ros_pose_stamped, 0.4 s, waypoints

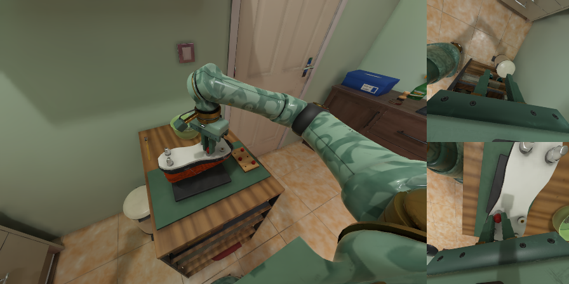R 457 -171 218, 0 0 -100, 90 43 0, 16. L 475 413 262, 13 5 -99, 97 18 14, 34. Base. Head -26 43. Camera 151 -37 554, 66 -33 -68, -44 -90 0
right_pose: {position: {x: 0.4568, y: -0.1712, z: 0.2178}, orientation: {x: -0.534, y: -0.845, z: -0.001, w: 0.001}}
right_gripper: {position: 0.0158}
left_pose: {position: {x: 0.4754, y: 0.4133, z: 0.2620}, orientation: {x: 0.637, y: 0.767, z: 0.062, w: 0.033}}
left_gripper: {position: 0.0337}
base: {forward: 0.0000, left: 0.0000, turn_left: 0.000}
head: {pan: -0.458, tilt: 0.744}

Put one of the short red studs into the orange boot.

right_pose: {position: {x: 0.4572, y: -0.1706, z: 0.2104}, orientation: {x: -0.549, y: -0.836, z: -0.001, w: 0.000}}
right_gripper: {position: 0.0000}
left_pose: {position: {x: 0.4754, y: 0.4135, z: 0.2619}, orientation: {x: 0.637, y: 0.767, z: 0.062, w: 0.033}}
base: {forward: 0.0001, left: 0.0000, turn_left: 0.000}
